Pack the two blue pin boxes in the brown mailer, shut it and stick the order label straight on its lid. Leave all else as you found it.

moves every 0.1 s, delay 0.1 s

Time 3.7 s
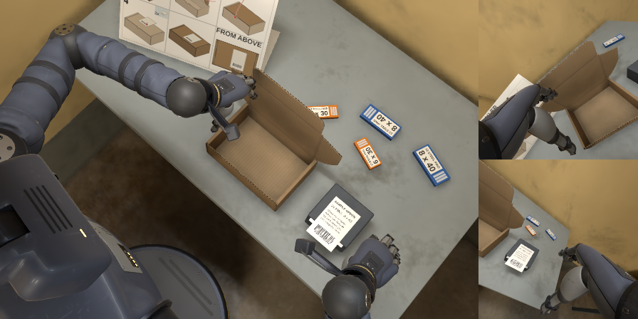C571 R558761284500600500571500570096t515488623i521606624m504606625r487607622l472604602e542734188 L499773369500600500429500430096t515512623i521394624m504394625r487393622l472396602e415746392

hold
L496500503
L491500507499500499500
L483500513
L477499520
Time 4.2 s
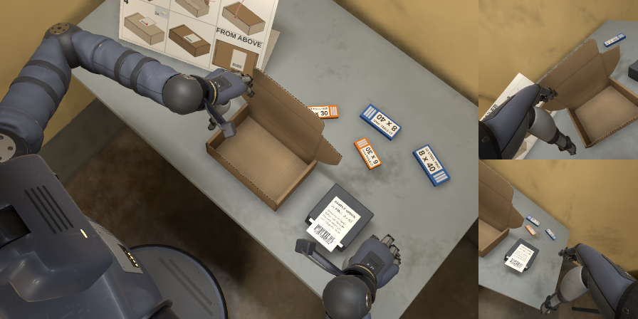C571 R559761284500600500571500570096t515488623i521606624m504606625r487607622l472604602e542734188 L497773370500600499429500430096t515512623i521394624m504394625r487393622l472396602e412746393

L478499522
L485500518501500501500
L492501511
L498500505
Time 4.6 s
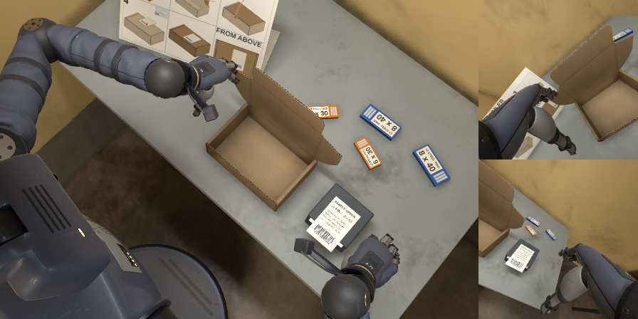C571 R558761284500600500571500570096t515488623i521606624m504606625r487607622l472604602e542734188 L489773379500600500429500430096t515512623i521394624m504394625r487393622l472396602e400744395

L500500501
hold
hold
B505500506
B517500521
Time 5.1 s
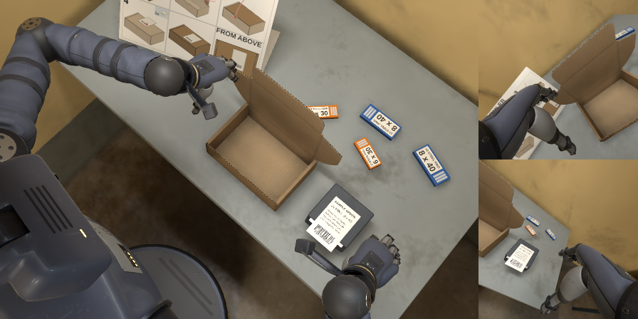C571 R559761284500600500571500570096t515488623i521606624m504606625r487607622l472604602e542734188 L488773379500600500429500430096t515512623i521394624m504394625r487393622l472396602e399744395

B530501539
R503502506 L502503505 B539502551
B541502551
B534501541
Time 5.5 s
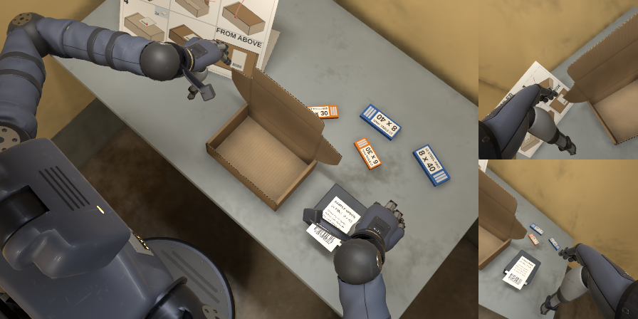C571 R563761304500600500564500577096t515488623i521606624m504606625r487607622l472604602e557734208 L484773392500600501436500423096t515512623i521394624m504394625r487393622l472396602e394744399

L498498498 B519501523
hold
R497497491 L498495492
hold
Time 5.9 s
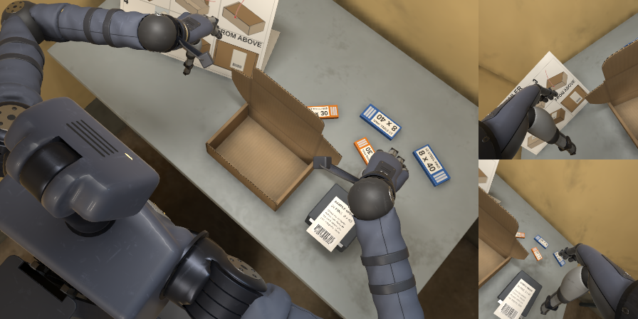C571 R567762324500600499558501582096t515488623i521606624m504606625r487607622l472604602e568735226 L480774405500600499442499418096t515512623i521394624m504394625r487393622l472396602e389744403

hold
hold
hold
hold
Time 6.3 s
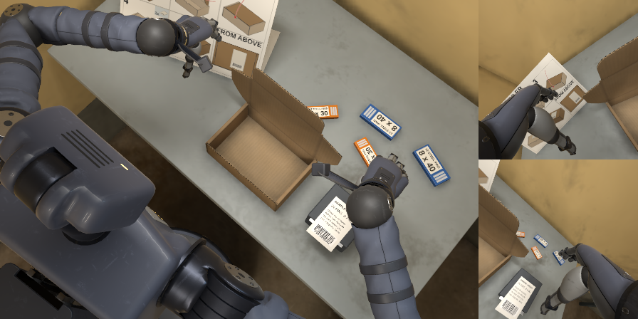C571 R566761322500600500558500582096t515488623i521606624m504606625r487607622l472604602e567734225 L481773404500600500442500418096t515512623i521394624m504394625r487393622l472396602e390744403

hold
hold
hold
R505505504500501500500t500505501i500496501m500495500r500495500l500497502
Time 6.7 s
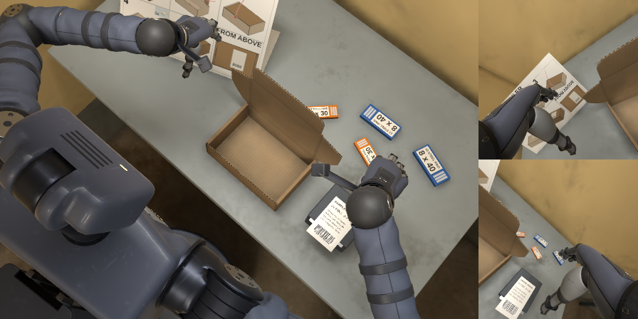C571 R566761322500600500558500582096t515488623i521606624m504606625r487607622l472604602e567734225 L480772403500600500442500418096t515512623i521394624m504394625r487393622l472396602e390744403

R510510506500502500500t500512501i500488501m500488500r500488500l500491505
R518517510501504501500t500508501i500493501m500488500r500488500
R526524514501506501500t500506500i500496500m500495500r500495500l500497502
R531530518501507501500t500504500i500499500r500498500l500498501
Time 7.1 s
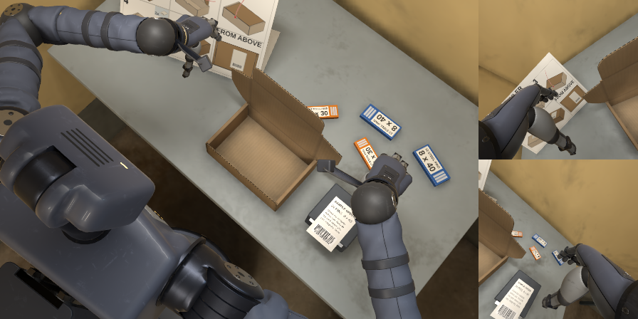C571 R570765325499600501560500580083t515498624i521596626m504596625r488596622l472597606e567738227 L480773404500600500442500418096t515512623i521394624m504394625r487393622l472396602e390744403

R534531520501507501500t500512501i500493501m500498500
R535532520502508501500t500503500i500499500m500499500
R534532519502508500500t500498500i500499500m500498500
R534532519502508500500i500501499
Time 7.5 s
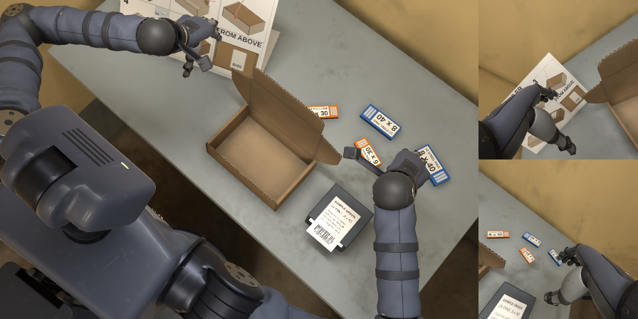C571 R584779333497600502569501573072t515506625i521592626m504594625r488594622l472595607e566749235 L480773404500600500442500418096t515512623i521394624m504394625r487393622l472396602e390744403

R535532519501508500500
R535532519501508500500
R534532519502508500500
R534532520502508500500
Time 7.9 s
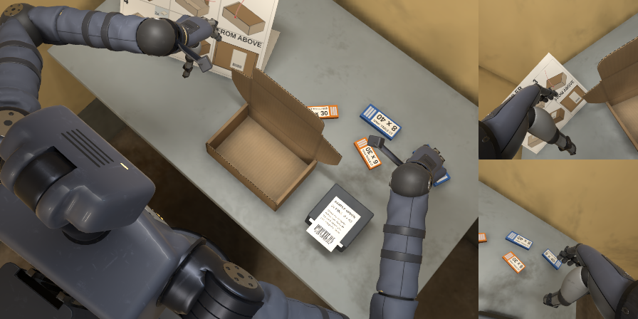C571 R599792341496600504576501565077t515501625i521593625m504593625r488594622l472595607e565758245 L480773404500600500442500418096t515512623i521394624m504394625r487393622l472396602e390744403

R535532520502508500500
R535531519502508500500
R535531519502508501500
R533530518502507500500
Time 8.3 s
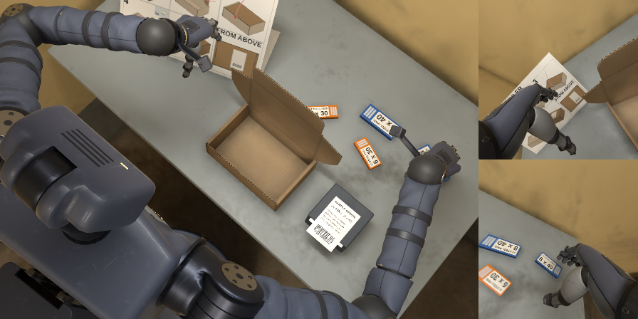C571 R614806349495600507583500555077t515501625i521593625m504593625r488594622l472595607e563764258 L480773404500600500442500418096t515512623i521394624m504394625r487393622l472396602e390744403

R530527517501507500500
R522520512501505500500
R514512508501503499500
R507505503501502499500
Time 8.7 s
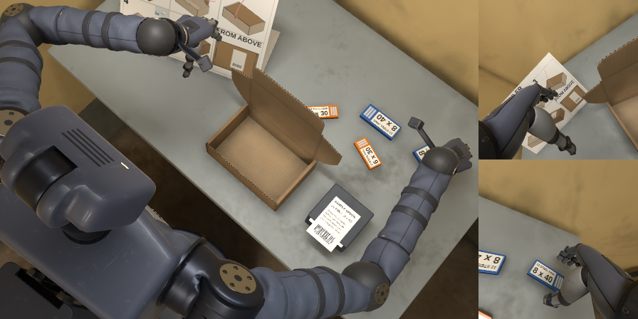C571 R626818356494599508588501548077t515501625i521593625m504593625r488594622l472595607e561765274 L480773404500600500442500418096t515512623i521394624m504394625r487393622l472396602e390744403

hold
hold
hold
R501504500t500503500i500495500m500496500r500496500l501496501
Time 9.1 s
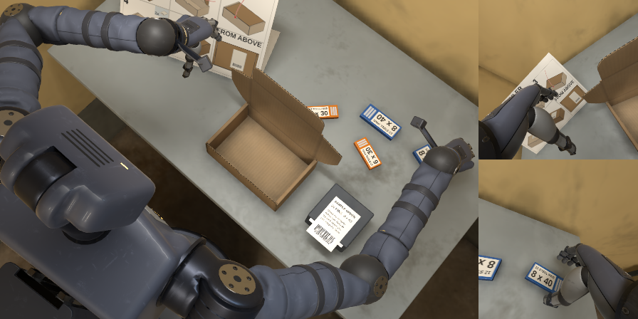C571 R627819357495599509589500546077t515501625i521593625m504593625r488594622l472595607e561764276 L480773404500600500442500418096t515512623i521394624m504394625r487393622l472396602e390744403

R501510501500501500500t500504500i500494500m500495500r500495500l501496502
R500517501m500495500r500495500l500496501
R500522501500501499500t500504500m500497500r500496500l500498501
R500524501500501499500i500497500m500499500r500498500
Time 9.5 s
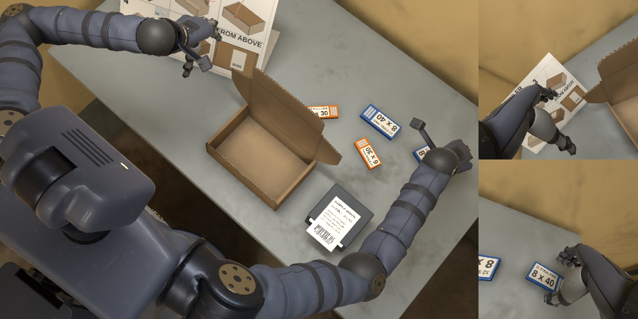C571 R628823357495599509589501546069t515504625i521588625m504589625r488589622l473591608e560765278 L480773404500600500442500418096t515512623i521394624m504394625r487393622l472396602e390744403

R500523501t500510500i500493500m500497500
R500517501t500501500i500499500m500499500
R500511500i500502500
Ri500504500m500502500
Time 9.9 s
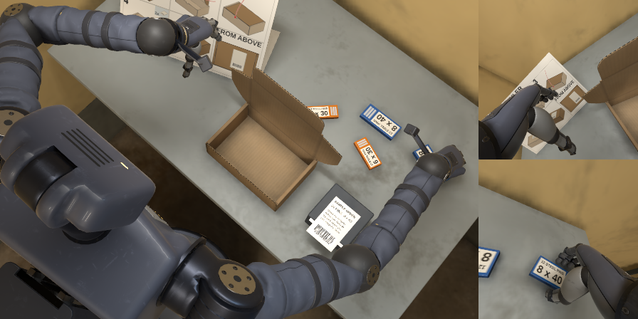C571 R628832357496599509589500545058t515511625i521583625m504585625r488588622l473590609e558766282 L480773404500600500442500418096t515512623i521394624m504394625r487393622l472396602e390744403

R499506499
Rt500498500
Rm500503501
R499505499t500503500i500495500m500497501r500496500l500497500
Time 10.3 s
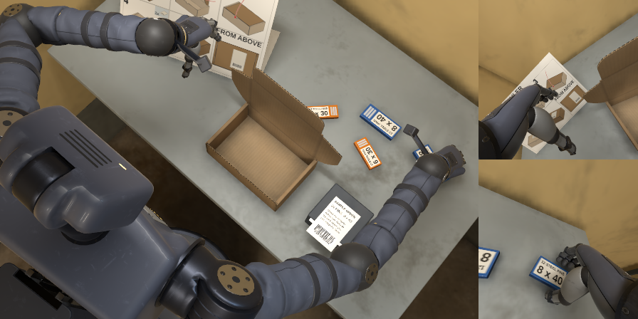C571 R628832358496599510589499545063t515508625i521587625m504585624r488588622l473590609e558766282 L480773404500600500442500418096t515512623i521394624m504394625r487393622l472396602e390744403

R499502499t500504500m500496501r500495500l500496500
R499499499i500495500r500495500l500496500
R499499499t500504500i500495500m500495500r500495500l500496500
R499499499t500504500i500495500m500495500r500495500l500495500
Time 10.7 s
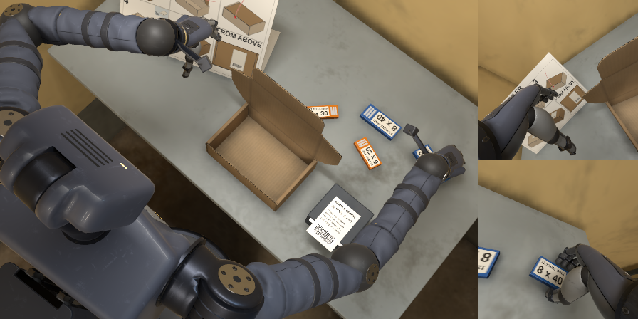C571 R628832358496599509589499545056t515511625i521582625m504583625r488583622l473585609e558767282 L480773404500600500442500418096t515512623i521394624m504394625r487393622l472396602e390744403

Rt500504500i500495500m500495500r500495500
Rt500504500i500495500m500495500r500495500l500496500
Rt500504500i500495500m500495500r500495500l500496500
Rt500504500i500501500m500495500r500495500l500496500
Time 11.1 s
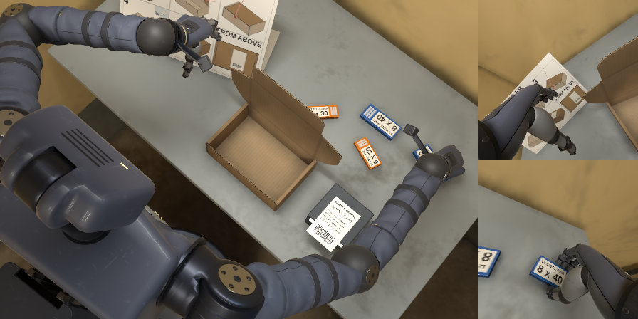C571 R628832357496599509589500545046t515515625i521576625m504577625r488577622l473580609e558767281 L480773404500600500442500418096t515512623i521394624m504394625r487393622l472396602e390744403

Rt500500499i500501500m500499500r500495500l500496500
Rt501510498i500495499m500499499r500499500l500495500
Rt501520496i500489498m500496499r500498499
Rt502527494i500486497m500494498r500496499
